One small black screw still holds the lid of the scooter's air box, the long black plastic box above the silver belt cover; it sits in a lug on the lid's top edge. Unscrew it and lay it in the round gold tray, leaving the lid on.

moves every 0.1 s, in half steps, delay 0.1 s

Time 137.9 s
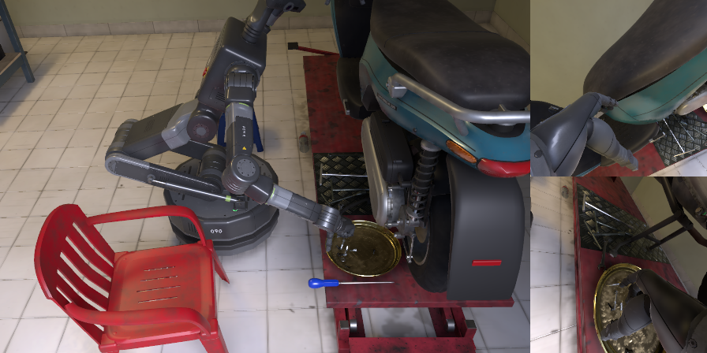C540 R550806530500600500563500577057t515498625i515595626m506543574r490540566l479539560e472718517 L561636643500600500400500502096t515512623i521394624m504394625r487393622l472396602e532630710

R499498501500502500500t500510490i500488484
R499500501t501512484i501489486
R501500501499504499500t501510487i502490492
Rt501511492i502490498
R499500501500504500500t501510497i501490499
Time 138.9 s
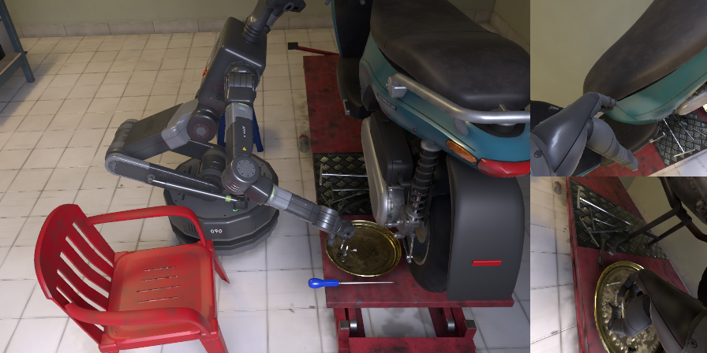C540 R551808530500600500567500574009t518529607i518563608m506543574r490540566l479539560e471719518 L561636643500600500400500502096t515512623i521394624m504394625r487393622l472396602e532630710

R500502500499506499500t500498500i500499500m499500500r499500500
R499502501500506500500t500501500m500500501
R499502501500506500500t501503499i501498499m500500499r500500499
R501504501500504500500t500501500i500500499m500501500r501500500
R500504503499504499500t500501500i500499500
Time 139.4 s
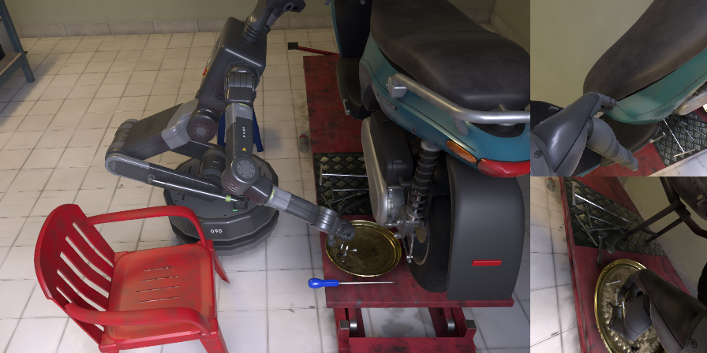C540 R551809530499600500571500571006t517531606i518561608m506543574r490540566l479539560e471720518 L561636643500600500400500502096t515512623i521394624m504394625r487393622l472396602e532630710

R500502503500504500500t500502501i499501501m500500501
R499502501500506500500t500502500
R500502500500506500500
R500504503
R500502503500504500500
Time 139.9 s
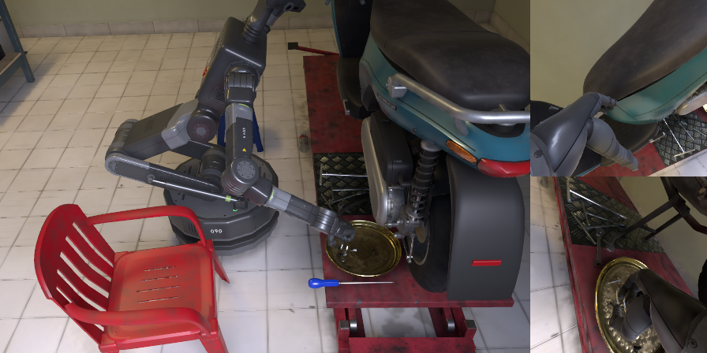C540 R551811530500600500574500568005t517532607i518561608m506544574r491540566l479539559e471720518 L561636643500600500400500502096t515512623i521394624m504394625r487393622l472396602e532630710

R501500501500504500500
R500500500499504499500
hold
R499498501500502500500
hold
